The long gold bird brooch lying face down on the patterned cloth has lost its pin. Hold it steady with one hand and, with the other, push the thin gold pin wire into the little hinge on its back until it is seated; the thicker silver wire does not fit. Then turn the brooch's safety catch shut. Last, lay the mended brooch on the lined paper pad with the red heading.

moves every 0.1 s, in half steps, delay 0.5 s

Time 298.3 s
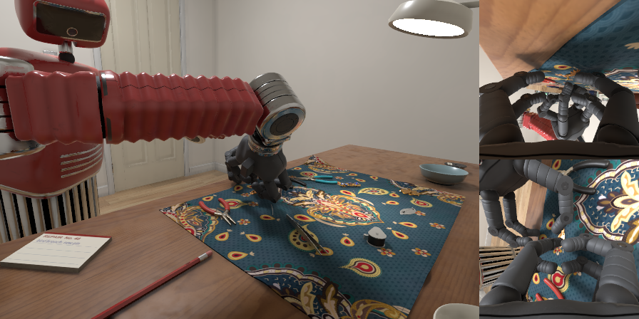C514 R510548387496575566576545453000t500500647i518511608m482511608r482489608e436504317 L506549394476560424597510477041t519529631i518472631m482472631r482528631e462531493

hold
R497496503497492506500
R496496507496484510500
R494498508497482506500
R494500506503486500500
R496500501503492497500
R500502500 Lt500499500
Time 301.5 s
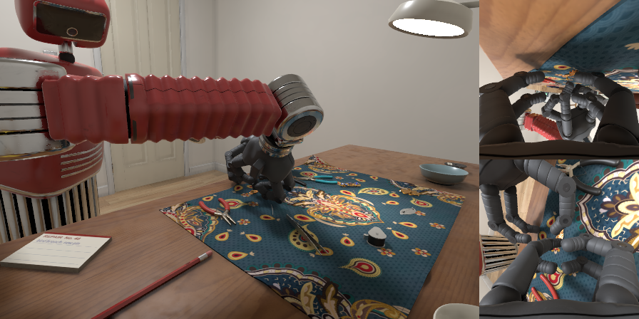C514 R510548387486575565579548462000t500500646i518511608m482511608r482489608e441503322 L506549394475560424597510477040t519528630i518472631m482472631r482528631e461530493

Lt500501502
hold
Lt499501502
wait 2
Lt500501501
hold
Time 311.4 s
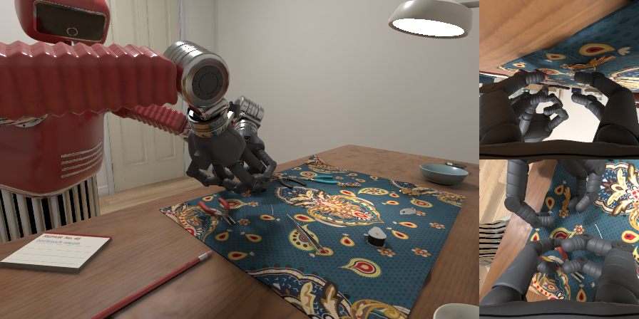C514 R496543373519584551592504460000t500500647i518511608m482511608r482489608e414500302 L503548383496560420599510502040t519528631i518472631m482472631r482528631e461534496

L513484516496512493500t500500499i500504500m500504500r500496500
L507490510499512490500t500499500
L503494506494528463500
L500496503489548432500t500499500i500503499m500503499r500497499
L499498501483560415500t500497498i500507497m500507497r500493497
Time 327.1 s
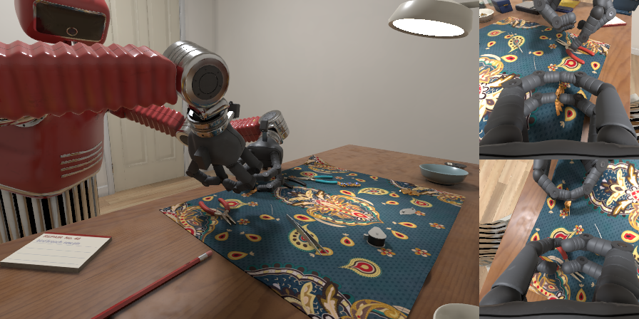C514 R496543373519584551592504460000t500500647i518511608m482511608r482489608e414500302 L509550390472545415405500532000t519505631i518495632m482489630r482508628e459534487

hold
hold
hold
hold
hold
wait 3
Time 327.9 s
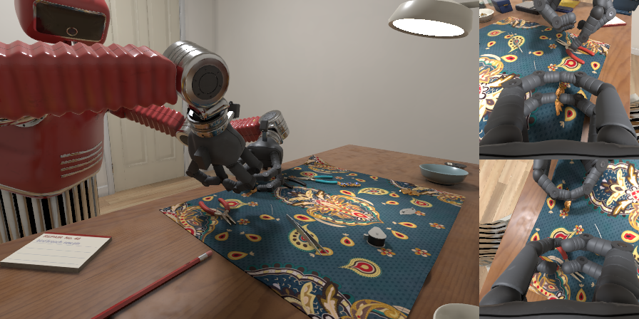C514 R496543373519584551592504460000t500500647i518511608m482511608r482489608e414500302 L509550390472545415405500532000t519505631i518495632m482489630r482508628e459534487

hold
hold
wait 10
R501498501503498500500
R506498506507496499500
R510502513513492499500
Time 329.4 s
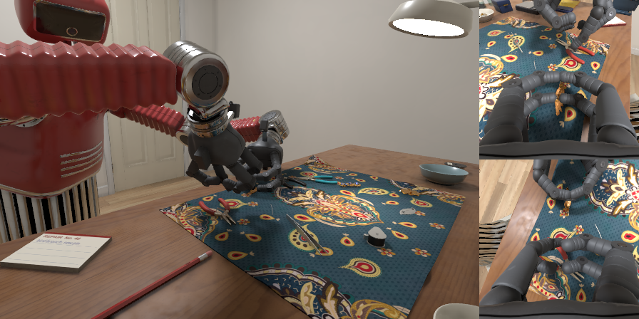C514 R496543373519584551592504460000t500500647i518511608m482511608r482489608e414500302 L509550390472545415405500532000t519505631i518495632m482489630r482508628e459534487

R516504518517490497500e511502506
R520506523523488497500e517510508
R521506524524486496500
R521510524525486497500
R523508525525486497500
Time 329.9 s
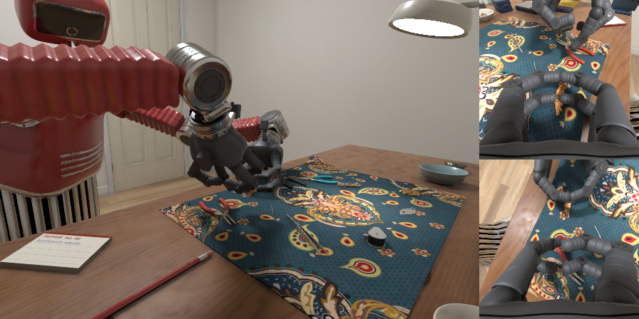C514 R497544374518582555593505463000t500500647i518511608m482511608r482489608e415501302 L509550390472545415405500532000t519505631i518495632m482489630r482508628e459534487

R520506523523488497500
R514506520517490497500
R514504520511494497500
R513506521507498499500
R511504520506500500500
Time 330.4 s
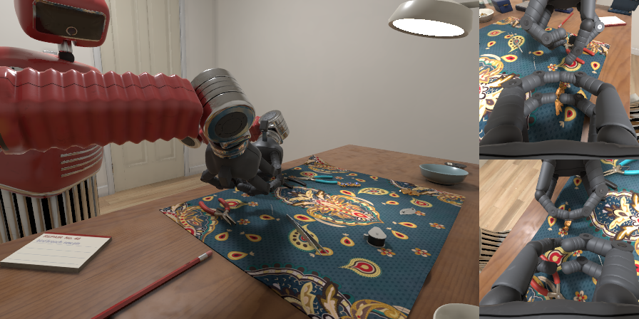C514 R502546381511568573597510476000t500500647i518511608m482511608r482489608e420506305 L509550390472545415405500532000t519505631i518495632m482489630r482508628e459534487

R510502516504502499500
R506500508
hold
hold
hold
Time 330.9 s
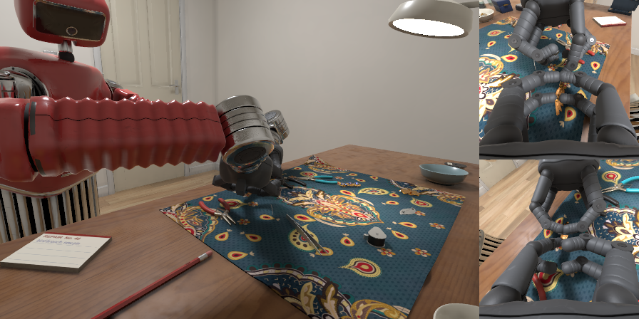C514 R506548386508560580598511482000t500500647i518511608m482511608r482489608e425510308 L509550390472545415405500532000t519505631i518495632m482489630r482508628e459534487

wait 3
R499498501
R500500500
R500502500
R500502500
R500500500
R501500499
R501500499
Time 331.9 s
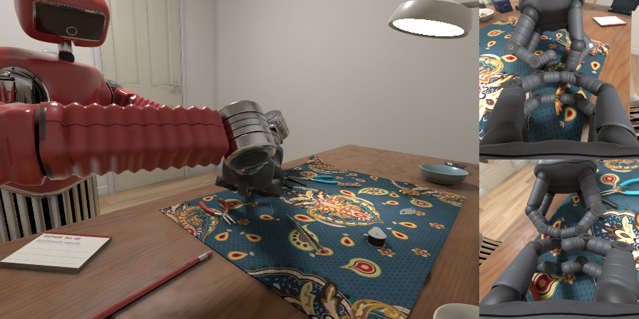C514 R507548388509559580598510481000t500500647i518511608m482511608r482489608e426510309 L509550390472545415405500532000t519505631i518495632m482489630r482508628e459534487

R501502499
R503502497
Rt500502499
R504502499
R504502499500500500500
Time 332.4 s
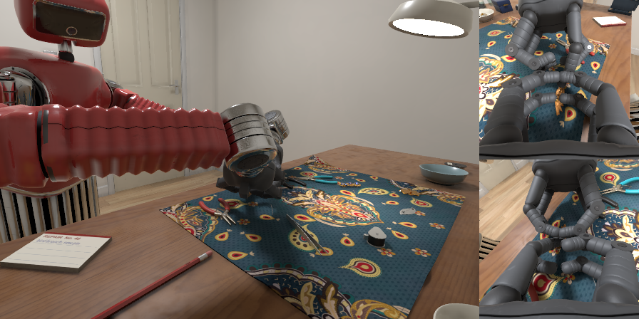C514 R508549387509559580598510481000t500499647i518511608m482511608r482489608e426511309 L509550390472545415405500532000t519505631i518495632m482489630r482508628e459534487

Rt499504498
Lm500510495
R501500499
Rt499504498
hold
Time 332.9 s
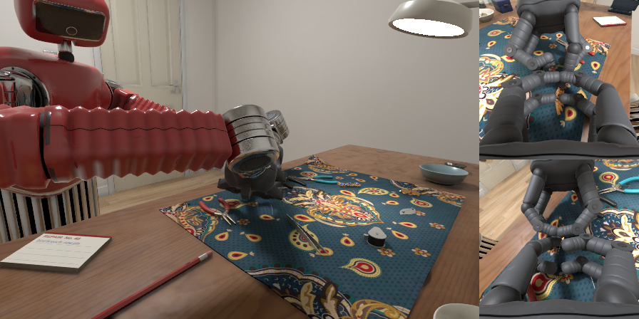C514 R508549387509559581598510481000t501498648i518511608m482511608r482489608e427511309 L509550390472545415405500531000t519505631i518495632m482489630r482508629e459533487

Rt499504498
R500500497t499505498
R501498496t499505497
R501496496t500506497
R500494494t500508496
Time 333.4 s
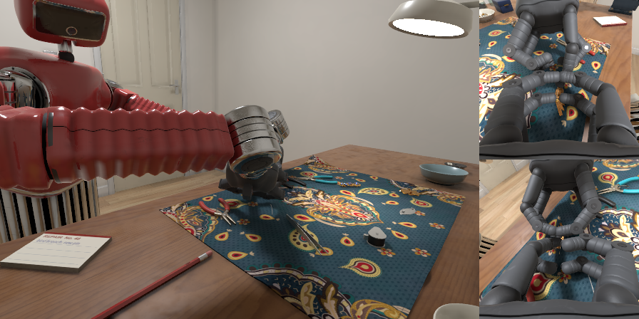C514 R509549387509558581598510482000t500498648i518511608m482511608r482489608e427511310 L509550390472546415405500531000t519505631i518495632m482489630r482508629e459533487

R499492490t500509496
R496488487t500506497
R492488483t499504497
R487490484t500497501
R486492483t500496502
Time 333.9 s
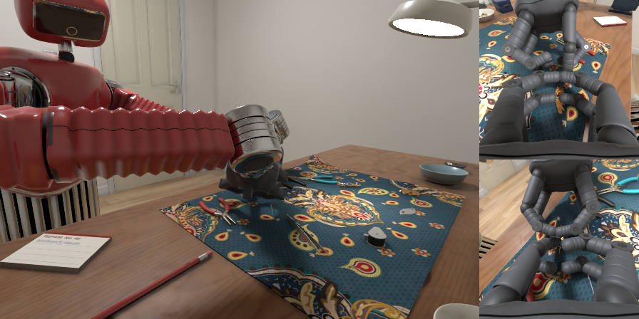C514 R509549387509558581598510482000t500498647i518511608m482511608r482489608e427511310 L509550390472545415405500531000t519505631i518495632m482488630r482508629e459533487

R486492486
R489494492
hold
hold
R500496500
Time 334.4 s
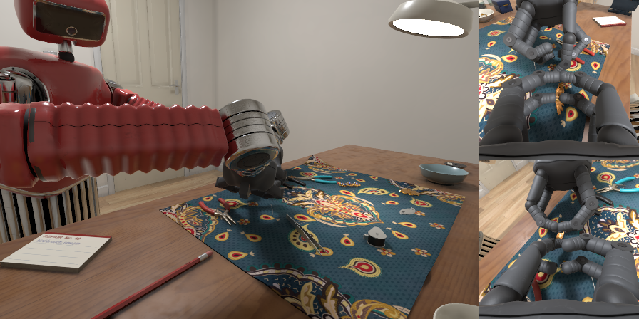C514 R507547383509559580598510481000t500502646i518511608m482511608r482489608e424510308 L509550390472545415405500532000t519505631i518495632m482489630r482508629e459534487

Re503492500
hold
hold
hold
R499492499497500497500
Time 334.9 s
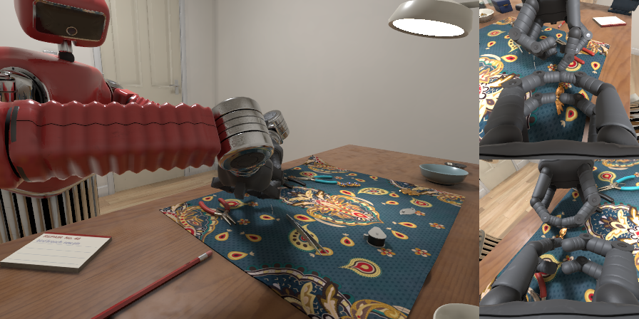C514 R506547382509559580598510481000t500500647i518511608m482511608r482489608e423510307 L509550390472545415405500532000t519505631i518495632m482489630r482508629e459534487

R497488497493500496500
R496480496487500493500
R496476496483500492500
R497478494483498492500
R497484497489504500500
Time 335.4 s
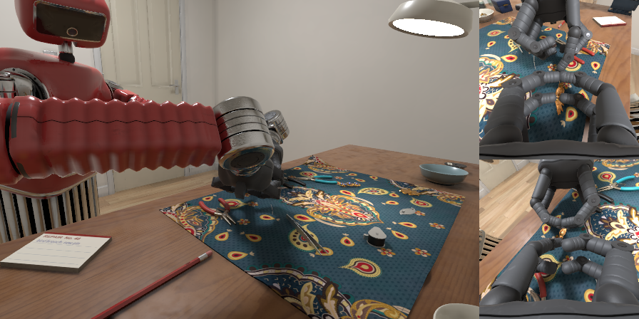C514 R506547382510559580598510481000t500500647i518511608m482511608r482489608e423509307 L509550390472545415405500532000t519505631i518495632m482489630r482508629e460534487

R499490499500528528500
R497494500510556558500
R499496499516572575500
R499498499516574578500e501480501
R500498500516574578500
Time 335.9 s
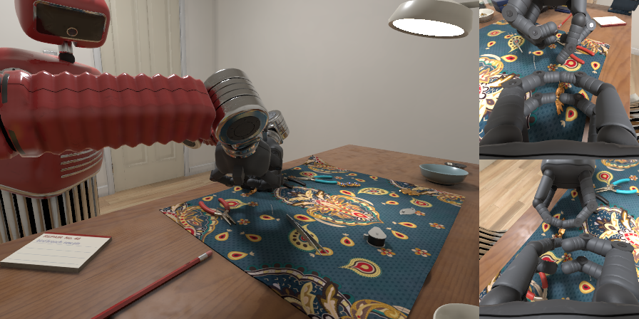C514 R505542380513568572598502480000t500500647i518511608m482511608r482489608e422505306 L509550390472545415405500532000t519505631i518495632m482489630r482508629e459534487

R499496501514574579500
R497498500516576581500
R500496500516576578500
R499498501514574576500
R499496501514576579500e503482503
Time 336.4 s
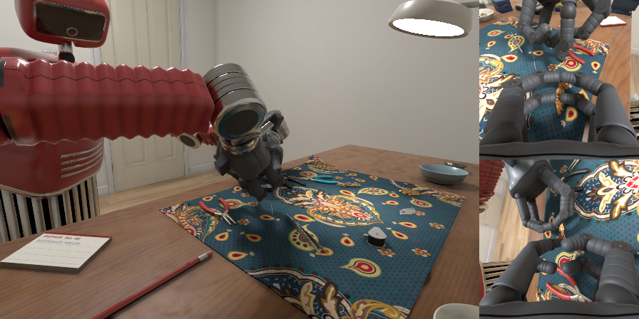C514 R505542380514568572553557437000t500500647i518511608m482511608r482489608e421501306 L509550390472545415405500532000t519505631i518495632m482489630r482508629e459534487

R497498500516574578500
R499496499516574578500
R499498499516574581500e500478503
R499496501516576581500
R499496501516576578500
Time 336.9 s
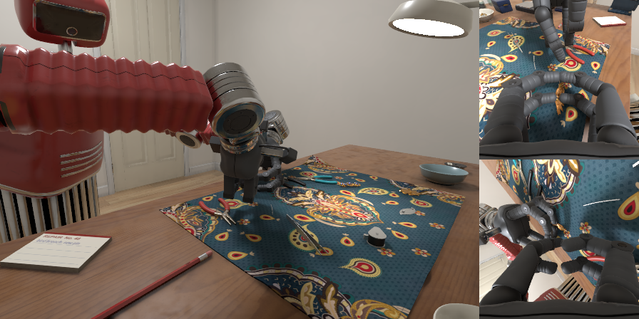C514 R505542380514568572459570441000t500500647i518511608m482511608r482489608e421498306 L509550390472545415405500532000t519505631i518495632m482489630r482508629e459534487

R500498500514570574500
R500504503508544548500
R503508508
R504516518
R508522523
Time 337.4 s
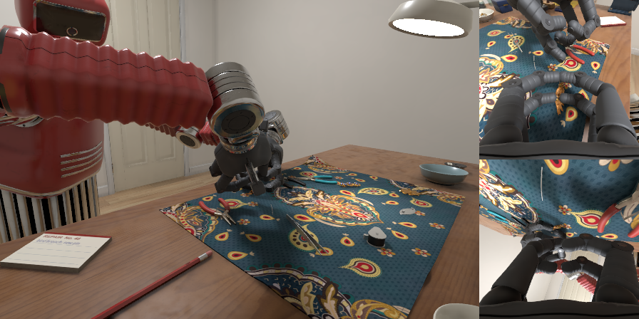C514 R505542380514568572404528492000t500500647i518511608m482511608r482489608e421494306 L509550390472545415405500532000t519505631i518495632m482489630r482508629e459534487

R506522520
R504512513
hold
R500498503
hold
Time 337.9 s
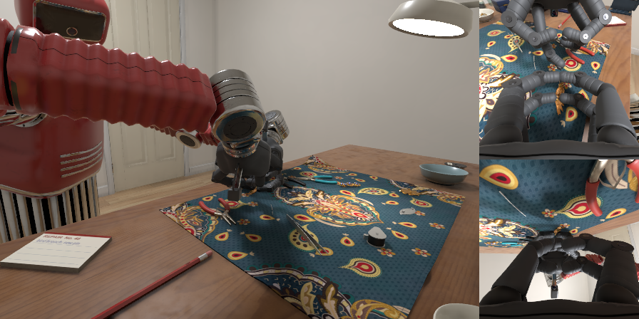C514 R506546383514568572402500519000t500500647i518511608m482511608r482489608e424492308 L509550390472545415405500532000t519505631i518495632m482489630r482508629e459534487

hold
hold
hold
hold
R497498503497500500500
R494498506493500501500
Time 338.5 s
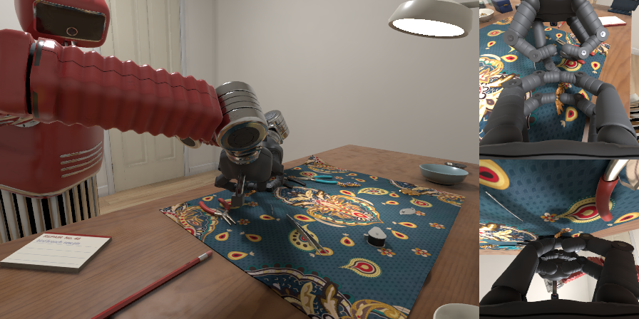C514 R507548385514568572402500519000t500500647i518511608m482511608r482489608e425493309 L509550390472545415405500532000t519505631i518495632m482489630r482508629e459534487

R497498511
R500500514
R501504510
R500504506
R500502503
R501502501e503496503
Re503496503
R501502499
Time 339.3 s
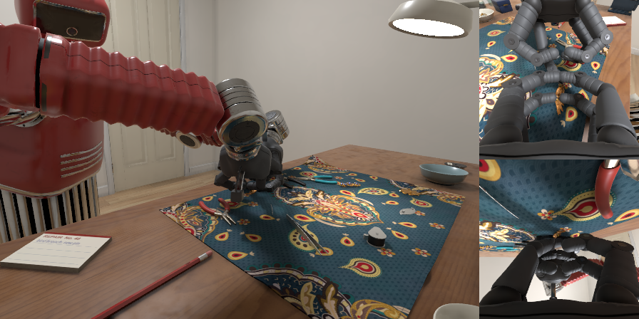C514 R507548387513571569402500519000t500500647i518511608m482511608r482489608e427492310 L509550390472545415405500532000t519505631i518495632m482489630r482508629e459534487

Rt501499501
R501502499
Rt501497501
Rt501497502
R501500499t501496502
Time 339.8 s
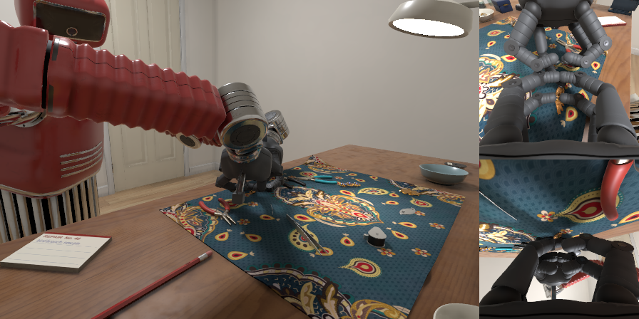C514 R507549388514571569402500519000t500501646i518511608m482511608r482489608e427492311 L509550390472545415405500532000t519505631i518495632m482489630r482508629e459534487

R501498499
R500496497t501496502
R497494497t501497502
R496490493
R494488492
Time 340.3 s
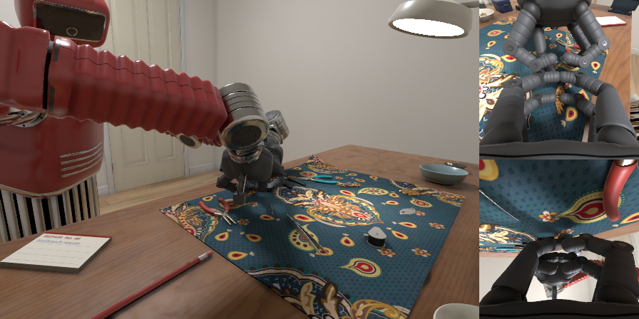C514 R508549388514571570402500519000t500502646i518511608m482511608r482489608e427492311 L509550390472545415405500531000t519505631i518495632m482489630r482508629e459534487

R494490492504500499500t500501499
R496494493507500499500t499502499
R497498494
hold
hold
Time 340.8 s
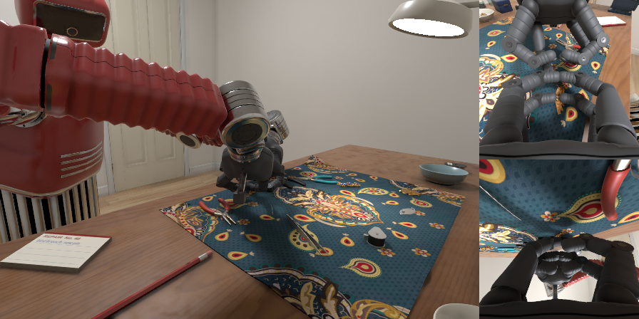C514 R508548386513571569402500519000t501498648i518511608m482511608r482489608e427491310 L509550390472545415405500532000t519505631i518495632m482489630r482508629e459534487

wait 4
R493498504500512500500
R490498510497524500500
R490498513497526500500
R496500516499520499500
R500504511500512500500
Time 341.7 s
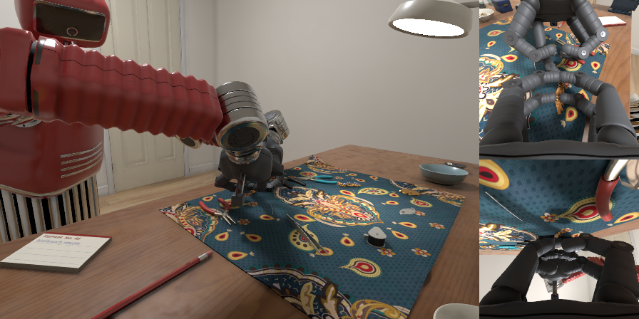C514 R507548385514568572402500519000t500500647i518511608m482511608r482489608e425493309 L509550390472545415405500532000t519505631i518495632m482489630r482508629e459534487

R501504504
R503502500
R504502499
R504502499
R503502497t501499500
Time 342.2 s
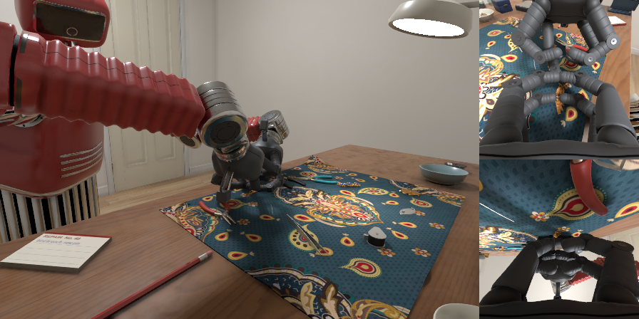C514 R506549388526569567406501535000t500500647i518511608m482511608r482489608e422490307 L509550390472545415405500532000t519505631i518495632m482489630r482508629e459534487

R503502497t501498501
R504502496t501497501
R504502496t501496502
R504502496t501495503
R504500496t501494503
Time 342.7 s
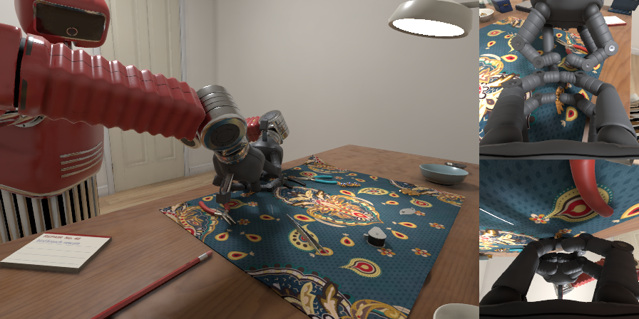C514 R507550388526569567407500536000t500502646i518511608m482511608r482489608e422491308 L509550390472545415405500532000t519505631i518495632m482489630r482508629e459534487

R504500496t501493504
R504500496t501492504
R504498496t501491504
R503496494t501491504
R501492496t500498501
